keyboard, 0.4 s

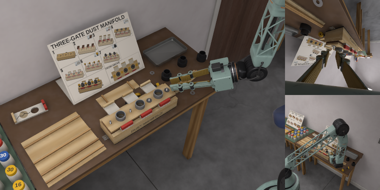R 162 988 893, -93 35 5, -6 0 -100, 30. Camera 1117, 1 77 64, 100 -1 0

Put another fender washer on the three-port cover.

> d72 f35 w32 q2 l2
